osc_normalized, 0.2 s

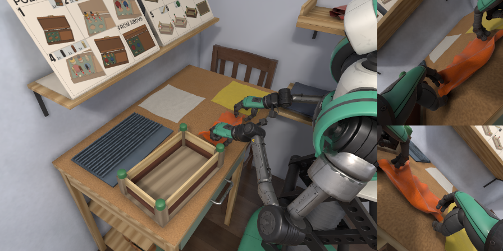R 399 -230 824, 33 -5 -94, 94 7 33, 32, tips 15 23 124, 24 70 125, 6 70 125, -10 40 66, -21 39 59. L 431 -29 822, 29 -3 -96, -90 34 -28, 32, tips 15 -23 124, 24 -70 125, 6 -70 125, -10 -40 66, -21 -39 59. Base. Camera 177 732 1585, 35 -67 -65, -89 -46 0

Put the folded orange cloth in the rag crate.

[0.000, 0.000, -0.003, 0.000, 0.000, 0.000, 0.46, 0.000, 0.007, 0.000, 0.000, -0.011, 0.000, 0.000, -0.011, 0.000, 0.000, 0.000, 0.000, 0.000, 0.000, 0.000, 0.002, 0.001, -0.003, 0.000, 0.000, 0.000, 0.48, 0.000, 0.000, 0.000, 0.000, 0.012, 0.000, 0.000, 0.014, 0.000, 0.000, 0.000, 0.000, 0.000, 0.000, 0.000, 0.000, 0.000, 0.000]
